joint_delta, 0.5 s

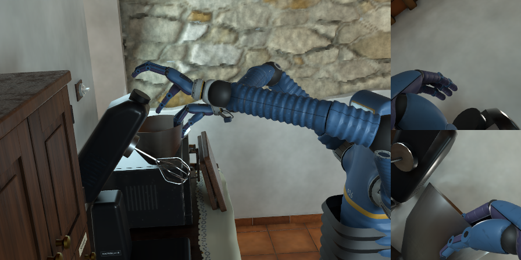R joints 138 19 -110 95 60 -65 87, 790 64 409, 59 1 -81, 81 1 59, 0, tips 15 35 143, 23 49 143, 6 50 142, -10 53 137. L joints -26 142 45 85 28 -21 107, 881 279 626, 89 -20 -41, -42 0 -91, 116, tips 15 27 138, 23 -111 142, 6 -111 142, -11 -112 137. Torso joints 429. Camera 750 1603 932, -1 -95 -32, -100 3 -5

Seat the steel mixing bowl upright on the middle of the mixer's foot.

R545472529606516415600500t504525496i497486493m500492496r500499499 Lt500499500m500500500r500500500
